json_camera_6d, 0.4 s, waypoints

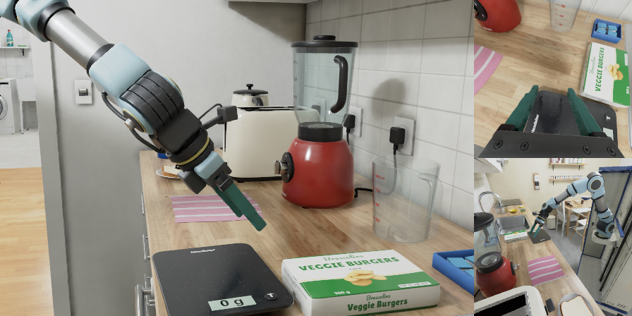R 17 94 774, 56 70 44, 44 20 -88, 60. Camera 338, 1 -98 -21
{"arm": {"position": [0.017, 0.094, 0.774], "rotation": [0.703, -0.684, 0.197, 0.440, 0.200, -0.875], "gripper": 0.060}}

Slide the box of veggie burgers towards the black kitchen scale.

{"arm": {"position": [0.155, 0.116, 0.684], "rotation": [0.674, -0.712, 0.194, 0.457, 0.197, -0.867], "gripper": 0.060}}
